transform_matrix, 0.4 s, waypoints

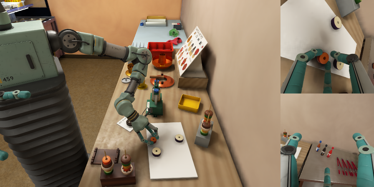R 500 -5 506, 63 77 -7, 76 -63 -14, 142, tips 0 -82 147, 71 41 147, -71 41 147. L 357 483 36, 53 45 -72, 55 46 69, 29, tips 0 19 146, 22 -11 149, -22 -11 148. Base. Camera 886 129 764, -73 38 -57, 47 88 -2
right matrix: 0.152 0.763 0.628 0.500 -0.030 -0.632 0.774 -0.005 0.988 -0.136 -0.073 0.506; gripper: 0.142; thumb: 0.000 -0.082 0.147; index: 0.071 0.041 0.147; middle: -0.071 0.041 0.147
left matrix: -0.648 0.549 0.528 0.357 0.762 0.465 0.451 0.483 0.002 0.695 -0.719 0.036; gripper: 0.029; thumb: 0.000 0.019 0.146; index: 0.022 -0.011 0.149; middle: -0.022 -0.011 0.148
base: 0.000 0.000 0.000

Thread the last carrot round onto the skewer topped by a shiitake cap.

right matrix: 0.153 0.763 0.628 0.500 -0.029 -0.632 0.774 -0.005 0.988 -0.136 -0.074 0.506
left matrix: -0.648 0.549 0.528 0.357 0.762 0.465 0.451 0.483 0.002 0.695 -0.719 0.037; gripper: 0.007; thumb: 0.000 0.011 0.141; index: 0.003 -0.001 0.137; middle: -0.003 -0.002 0.137
